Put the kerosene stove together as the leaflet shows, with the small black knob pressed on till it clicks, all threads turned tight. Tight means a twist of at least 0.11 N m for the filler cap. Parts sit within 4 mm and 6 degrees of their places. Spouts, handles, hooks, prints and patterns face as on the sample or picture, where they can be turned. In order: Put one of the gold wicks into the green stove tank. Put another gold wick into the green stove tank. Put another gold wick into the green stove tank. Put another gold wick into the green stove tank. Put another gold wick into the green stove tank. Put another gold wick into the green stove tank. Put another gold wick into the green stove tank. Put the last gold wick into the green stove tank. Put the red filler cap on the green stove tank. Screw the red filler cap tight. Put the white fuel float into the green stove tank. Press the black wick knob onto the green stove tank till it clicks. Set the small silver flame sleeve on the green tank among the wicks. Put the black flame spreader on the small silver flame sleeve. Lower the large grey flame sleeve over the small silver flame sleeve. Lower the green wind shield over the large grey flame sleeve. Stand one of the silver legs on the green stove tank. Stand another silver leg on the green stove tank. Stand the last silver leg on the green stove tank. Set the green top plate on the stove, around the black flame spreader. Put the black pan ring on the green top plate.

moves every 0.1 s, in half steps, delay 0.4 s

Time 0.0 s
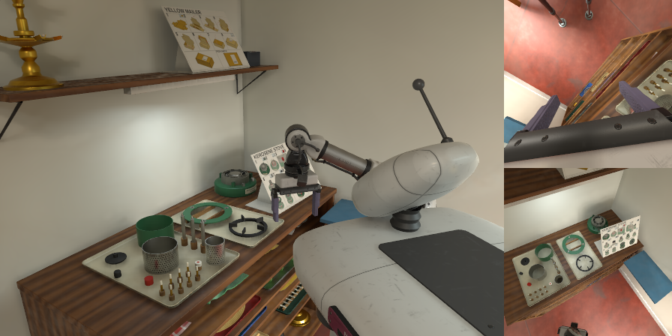C518 R529619497500600499404500472110e607604486

hold
R500496500
R500486500e500488500
R500474500e500474500
R500464500e500462500
R500454500e499456498
R500450500e497456500
R500456500e498458501
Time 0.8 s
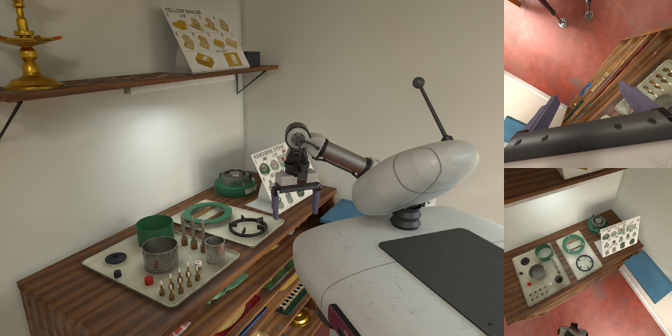C518 R529617497500600499404500472110e606603486

R500458500e500458500
R500458500e500458500
R500458500e500458500
R500458500e500458500
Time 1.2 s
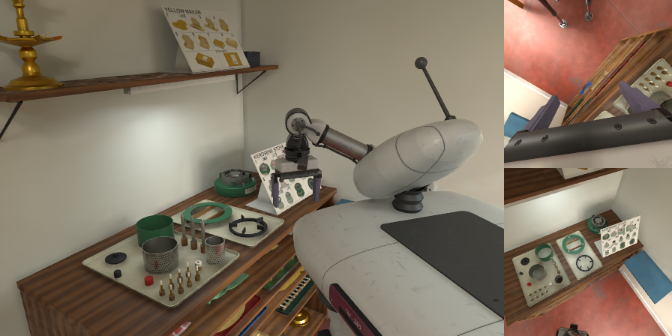C518 R529607497500600500404500472110e606594486

R500458500e500458500
R500460500e500458500
R500460500e500458500
R500460500e500458500
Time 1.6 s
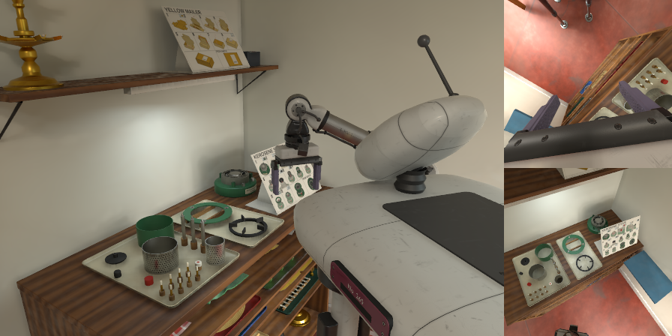C518 R529597497500600499404500472110e606585486

R500458500e500458500
R500458500e500458500
R500462500e501460502
R500474500e504466502
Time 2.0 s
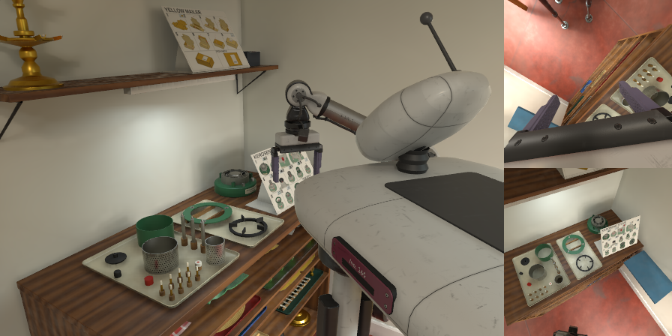C518 R529588497500600499404500472110e606576486

R500488500e504480502
hold
hold
hold
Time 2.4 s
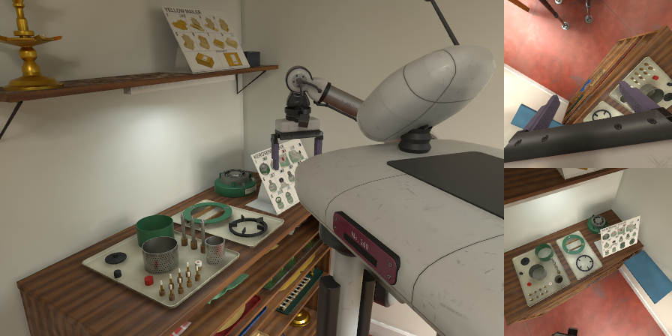C518 R529580497500600500404500472110e606567486

hold
R500498500
B501499501
B504497502
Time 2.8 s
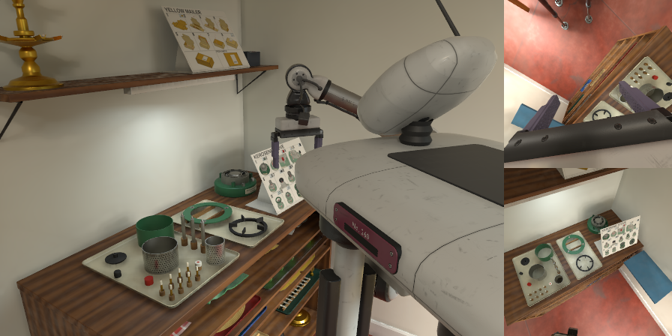C518 R529579497500600499404500472110e607564486

B508493505
B512489508
B516486510
B520483512
B524480515
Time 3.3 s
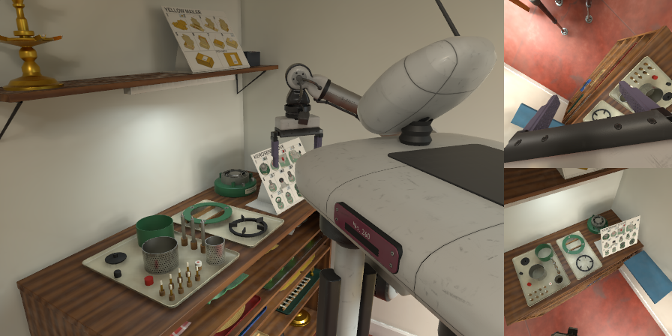C518 R529579498500600500404500471110e607564487

B528477518
B531474520
B534471521
B537469523
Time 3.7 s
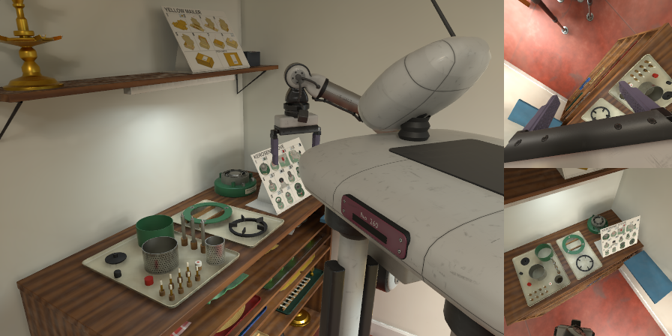C518 R529579505500600500405500468110e607564495

B540467525
B543465527
B545463528
B547461530
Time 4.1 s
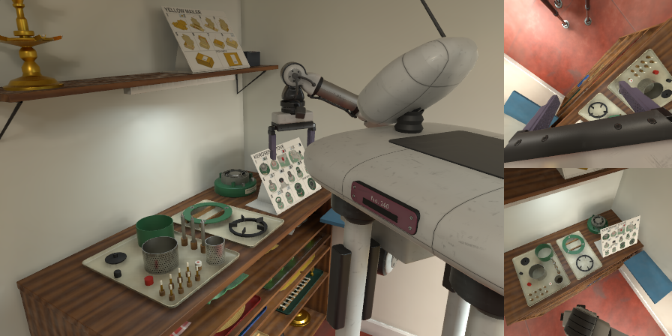C518 R528579518500600500407500463110e606564513

B549460531
B551459531
B552458532
B552457533
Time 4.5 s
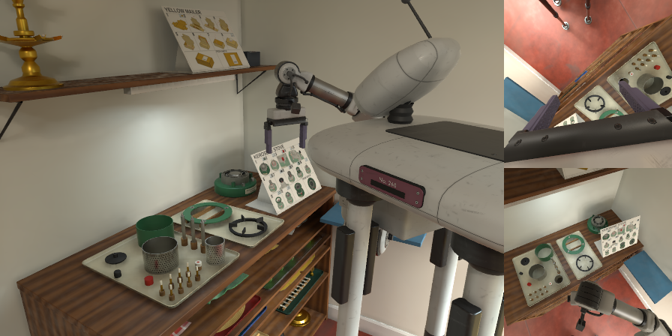C518 R525579536500600500411500455110e603564536

B553457533
B553457533
B553457533
B552457533
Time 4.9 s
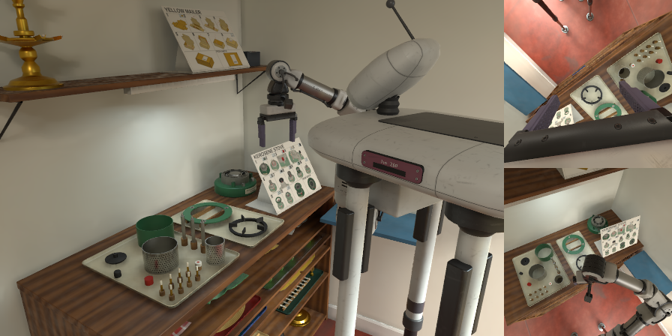C518 R519579557500600500415500447110e598564564

B552458532
B551459531
B549460531
B547461530
